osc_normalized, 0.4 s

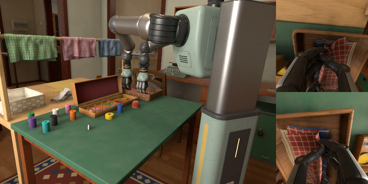R 530 102 37, 2 -4 -100, -56 83 -5, 0, tips 0 -4 143, 23 3 145, 0 12 147, -23 3 144. L 655 177 45, 4 -6 -100, 55 -83 8, 0, tips 0 5 143, 23 -3 144, 0 -11 147, -23 -3 144. Base. Camera -614 621 389, 89 -37 -27, -37 -93 4

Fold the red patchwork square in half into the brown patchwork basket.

[-0.009, 0.006, -0.003, 0.019, 0.013, 0.000, 0.99, 0.000, 0.000, 0.000, 0.000, 0.000, 0.000, 0.000, 0.000, 0.000, 0.000, 0.000, 0.000, -0.013, 0.003, -0.003, 0.023, 0.016, 0.000, 1.00, 0.000, 0.000, 0.000, 0.000, 0.000, 0.000, 0.000, 0.000, 0.000, 0.000, 0.000, 0.000, 0.000, 0.000, 0.000]
